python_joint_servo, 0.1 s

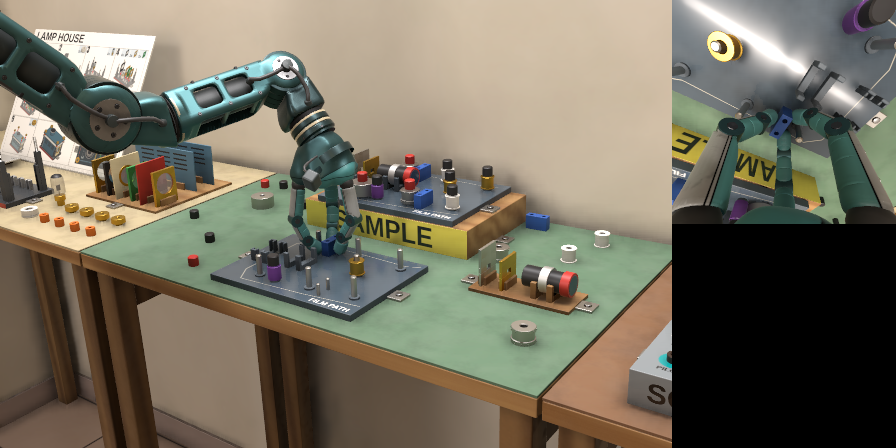R joints 23 39 59 -39 -85 -109, 541 -270 29, 0 -2 -100, 9 100 -2, 21, tips 0 -18 155, 16 9 154, -16 9 154. Torso joints 664. Base. Camera -397 -944 480, 77 54 -35, 56 -83 -6
arm.servo_j([0.397, 0.681, 1.035, -0.676, -1.482, -1.902])
arm.gripper.move(0.021)
arm.move_thumb(0.000, -0.018, 0.155)
arm.move_index(0.016, 0.009, 0.154)
arm.move_middle(-0.016, 0.009, 0.154)
torso.move(0.664)
base.move(0.000, 0.000, 0.000)

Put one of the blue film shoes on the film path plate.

arm.servo_j([0.395, 0.679, 1.089, -0.672, -1.518, -1.940])
arm.gripper.move(0.025)
arm.move_thumb(0.000, -0.020, 0.154)
arm.move_index(0.019, 0.011, 0.153)
arm.move_middle(-0.019, 0.010, 0.153)
